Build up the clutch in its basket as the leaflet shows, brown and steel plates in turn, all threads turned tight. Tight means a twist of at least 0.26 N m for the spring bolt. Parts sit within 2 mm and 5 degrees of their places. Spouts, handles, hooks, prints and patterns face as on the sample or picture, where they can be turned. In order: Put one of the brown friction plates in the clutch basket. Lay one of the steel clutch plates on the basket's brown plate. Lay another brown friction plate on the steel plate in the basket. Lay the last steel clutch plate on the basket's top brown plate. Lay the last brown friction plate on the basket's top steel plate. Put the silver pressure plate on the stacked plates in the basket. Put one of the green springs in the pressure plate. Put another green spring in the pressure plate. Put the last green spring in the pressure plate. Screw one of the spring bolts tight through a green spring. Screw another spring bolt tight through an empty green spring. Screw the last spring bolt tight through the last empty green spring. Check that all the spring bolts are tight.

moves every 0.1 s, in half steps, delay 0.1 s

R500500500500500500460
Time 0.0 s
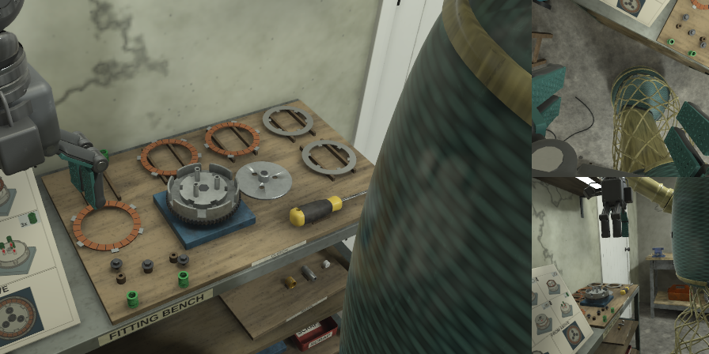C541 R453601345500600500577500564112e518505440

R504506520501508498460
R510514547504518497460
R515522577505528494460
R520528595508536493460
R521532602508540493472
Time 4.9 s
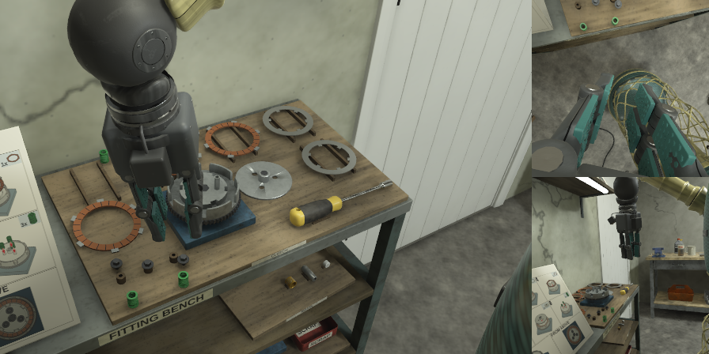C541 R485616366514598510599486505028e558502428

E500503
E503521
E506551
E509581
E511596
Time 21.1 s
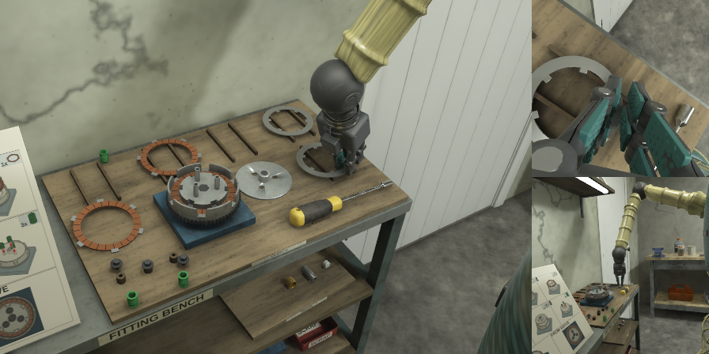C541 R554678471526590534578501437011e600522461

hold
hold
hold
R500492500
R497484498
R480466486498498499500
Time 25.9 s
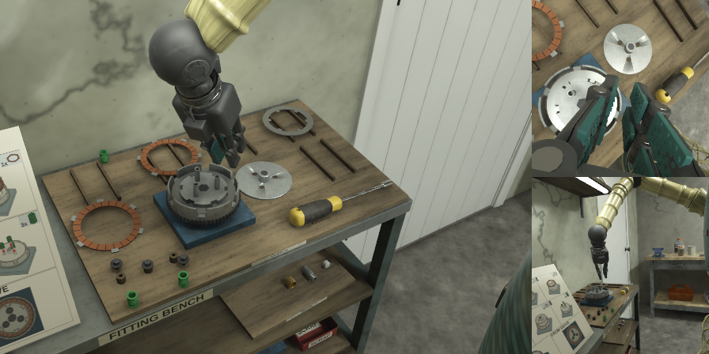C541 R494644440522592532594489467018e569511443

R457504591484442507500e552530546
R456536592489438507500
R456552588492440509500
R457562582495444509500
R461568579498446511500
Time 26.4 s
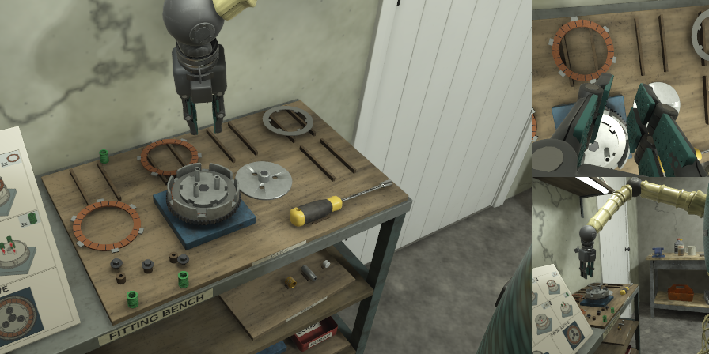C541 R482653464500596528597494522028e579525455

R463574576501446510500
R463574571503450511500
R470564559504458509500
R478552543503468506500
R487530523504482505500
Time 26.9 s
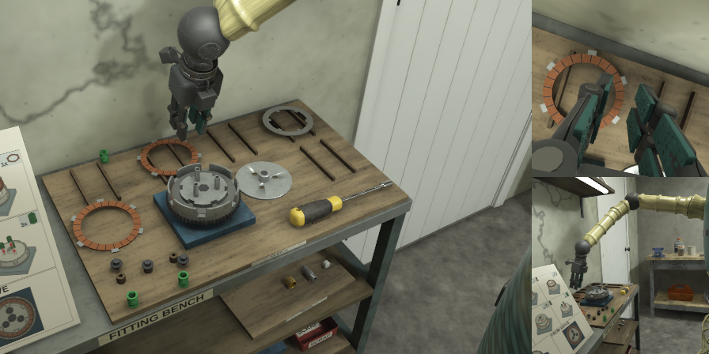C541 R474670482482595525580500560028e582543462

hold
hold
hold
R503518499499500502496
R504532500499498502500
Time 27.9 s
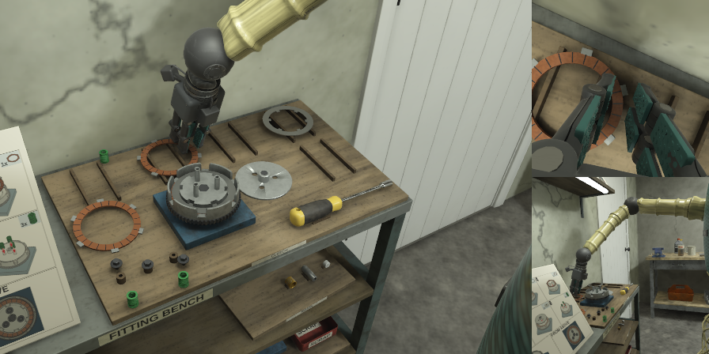C541 R474678483479594525578501563024e581548462

R500500500500500500484
hold
hold
hold
hold
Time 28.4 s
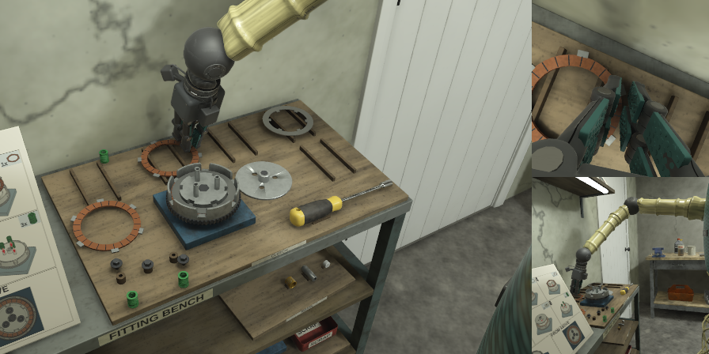C541 R474678483479594525578501563011e581548462

R498500499500500500496
hold
hold
hold
R500492500
R502482497500502500500
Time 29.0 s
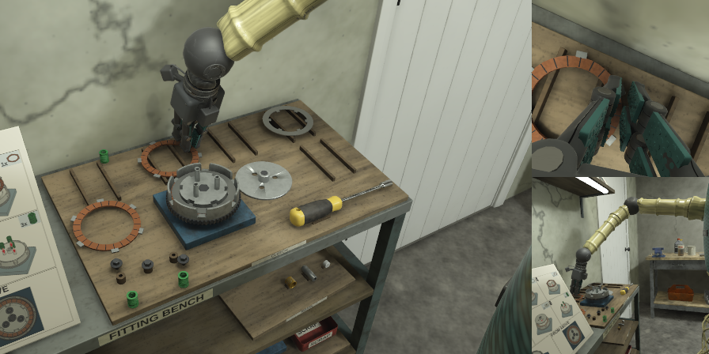C541 R474678483479594525578501563011e581548462

R505454487497510498500
R511430474492524498500
R518424448487546495500
R527438425483564493500
R530452416483574490500
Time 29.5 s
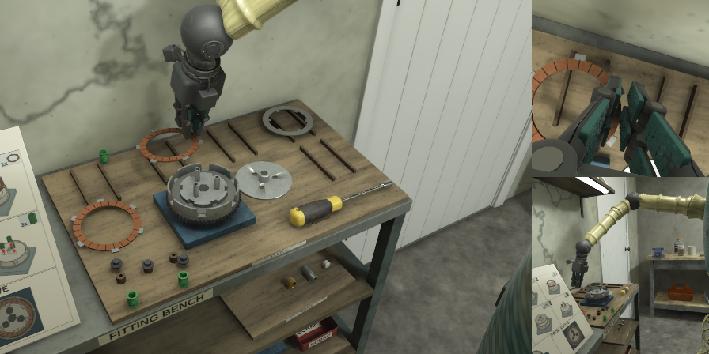C541 R477663475487596523591503541010e583535460

R531466414484578488500
R531476414489580487500
R533484415493580484500e459464467
R531488414497580485500
R532490412501580482500
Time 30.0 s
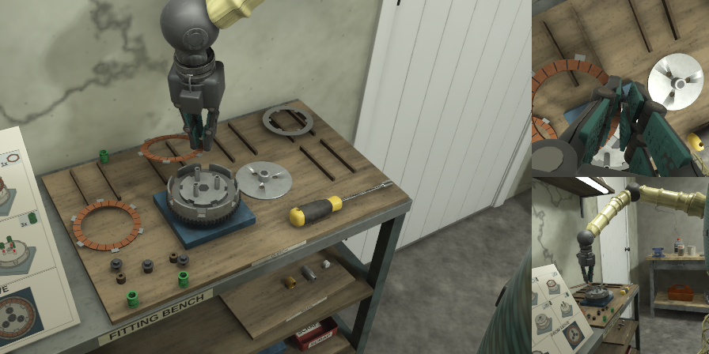C541 R486656452511598514595494469010e574525452

R534494413505578480500
R533498415507576481500
R526500427510564483500
R520500445509550484500
R512500468505530491500
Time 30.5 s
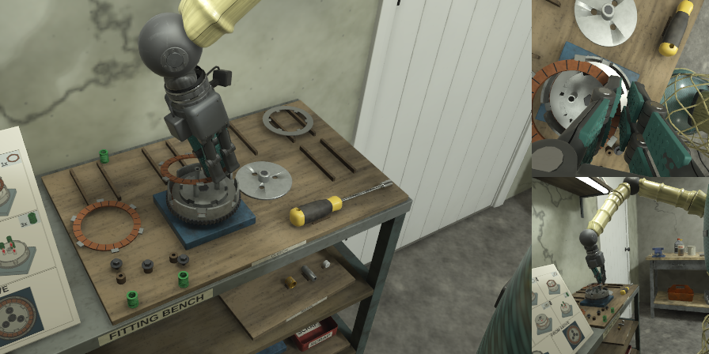C541 R494655431533594506554486417010e563520444

hold
hold
hold
R501514498500508496500e486510496
R501530498500514493500e479522497
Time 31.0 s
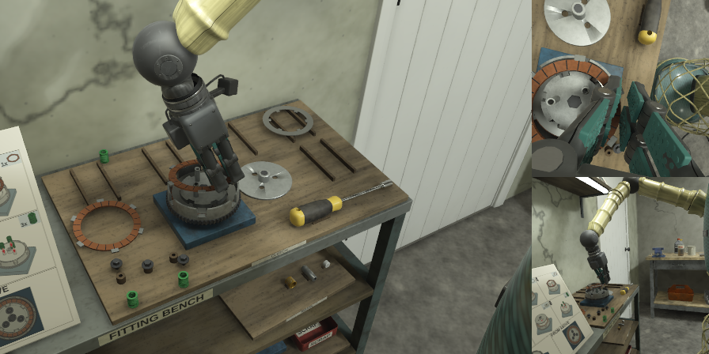C541 R495655429536593504546486412010e561521443

R498530499499510495500
R500522500
R503518499
R501516498
R499510497
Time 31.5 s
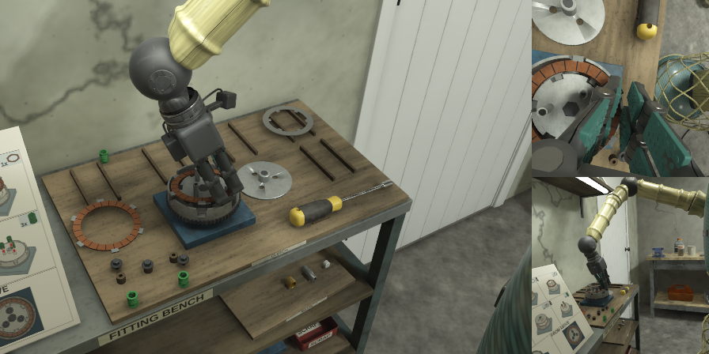C541 R495662429539592501540484410010e558526443

R498504499500500500510
R500500500500500500506
hold
hold
hold
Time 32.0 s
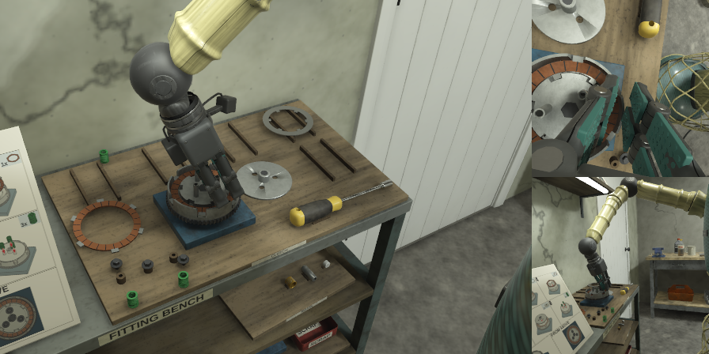C541 R495663429539592501540484409017e558526443

hold
R501482498
R503464502
R513454521502500501500
R524458546503498502500
R538474570504496500500
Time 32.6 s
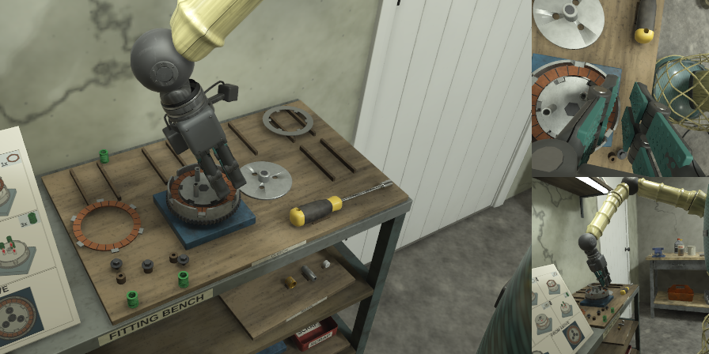C541 R497655432539592502540486409017e564520444

R548494588504494500511e546484520
R552510595506494501500e543496522
R550516594507494500500
R548520593507492500500
R548522593508492502500
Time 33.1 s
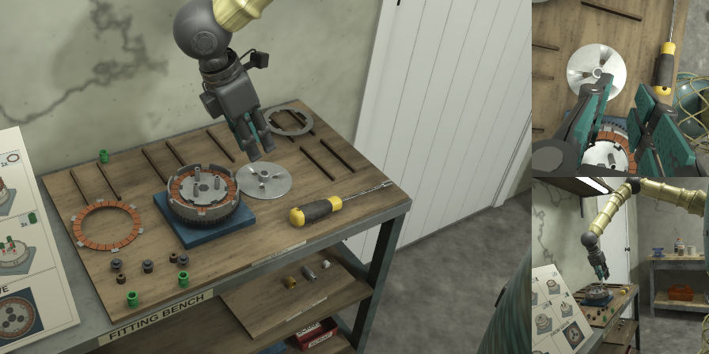C541 R510656456538592509545490411027e576520451

R551526592508494502500
R549528591507494500500
R547530590507494500500e526520519
R547532590507494500500e527518518
R547532590508494502500e527520518
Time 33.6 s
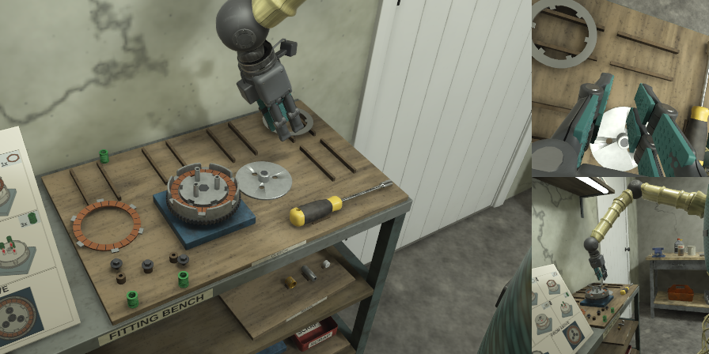C541 R524664481537592517550496414028e586525457

R549532586509494501500
R540526574507494500500
R528522555504496500500
R515512530
R505502507
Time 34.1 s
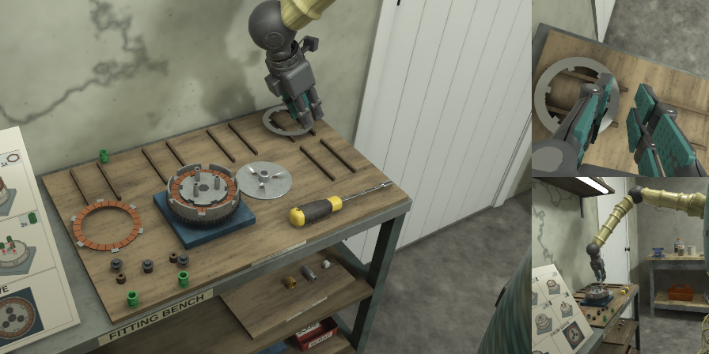C541 R534671501535591522554500416028e592530461

hold
hold
hold
hold
R499518497500498500500
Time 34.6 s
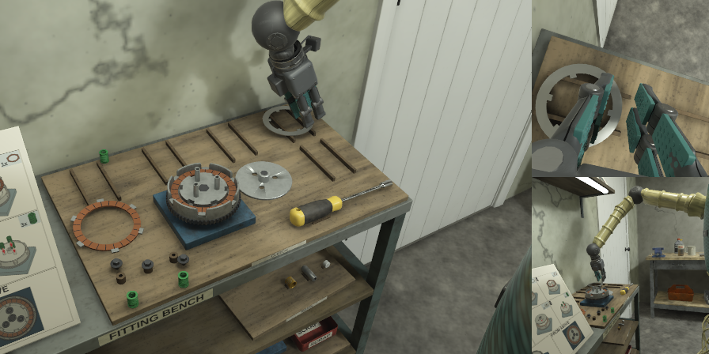C541 R534671501535591523554500416028e591530461

R499534497501498498500
R499534497
R498522499
hold
R501502498
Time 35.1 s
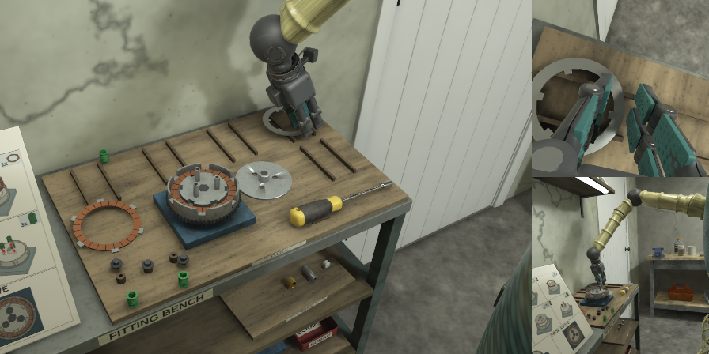C541 R534678501536590524554500416028e589534462

R498500499502500501483
hold
hold
R501498498
hold
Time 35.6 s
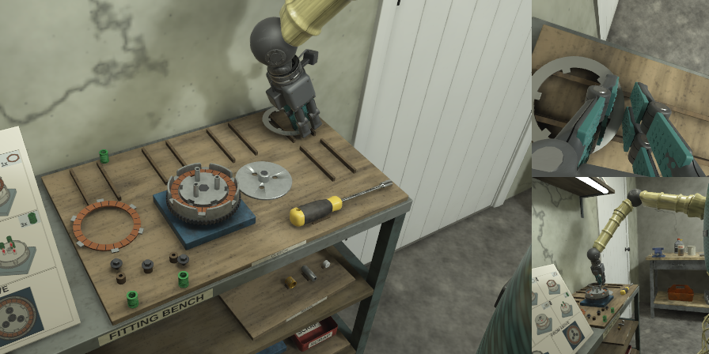C541 R534678501535590524555501416017e589534462

hold
hold
R500492500
R498484496
R484470475498500499500
R472458449497500498500
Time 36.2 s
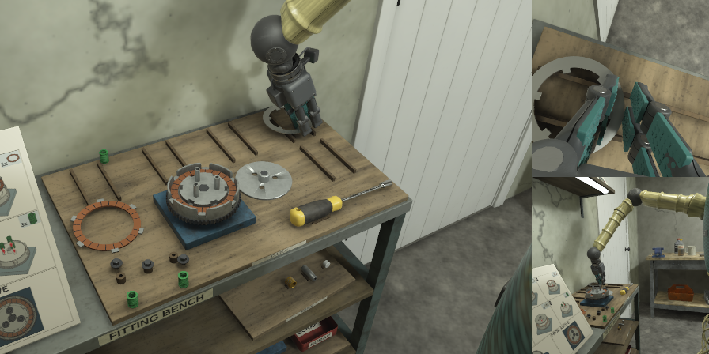C541 R534676500536590524554501416017e589532461

R459452428497500498500
R452456415495500497500
R449460413496502495500e459468472
R449466413496502495500e456474472
R448468410495502497500e459476472
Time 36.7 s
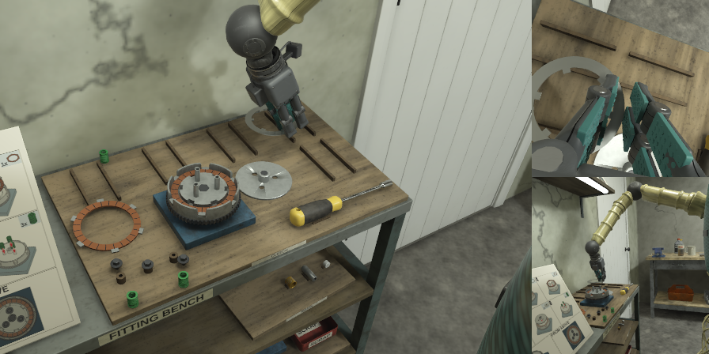C541 R522664479538590521554497416017e580523454

R450468411495500497500
R449470408495500497500
R448474410495502497500
R446476409495502497500
R447478407495500497500
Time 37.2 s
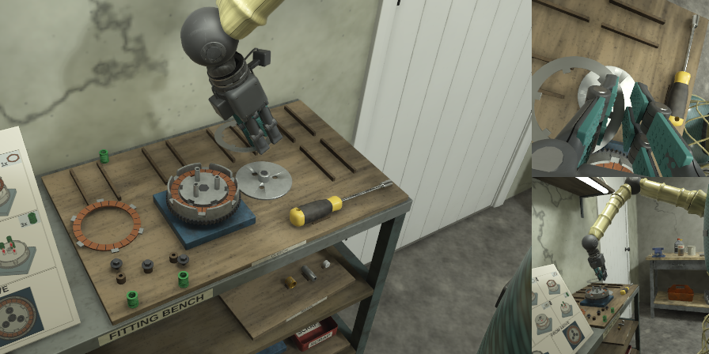C541 R508656455541590517553492416017e568519446

R449484408495502497500
R450492411495502497500e449504468
R459506428495500497500e452510472
R470518448497500498500
R484514475
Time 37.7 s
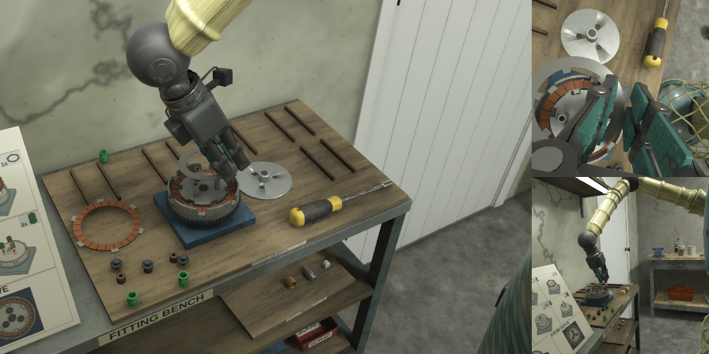C541 R495655432544589513553487416017e555520439

R497504494
hold
hold
R500508500
R500518500
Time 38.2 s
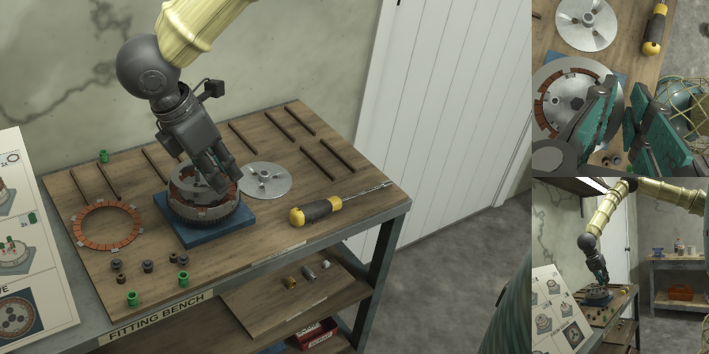C541 R494656430543589512552486416017e555521439

R502522501
R502520501499500502500
R501518498
R501514498
R499508497
